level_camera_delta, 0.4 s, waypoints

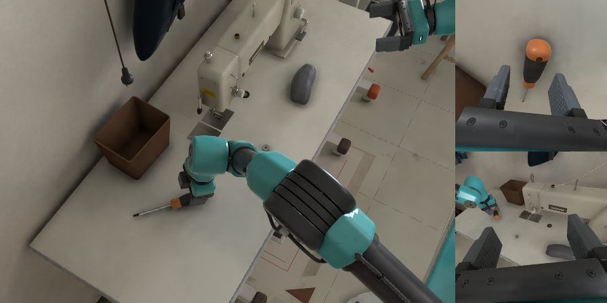R 344 856 861, -98 19 1, 0 -5 100, 94. L -95 1144 583, -22 98 4, 29 10 -95, 56. Camera 1203, -1 85 52, 100 1 0

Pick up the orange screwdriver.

R500500500 L502533499
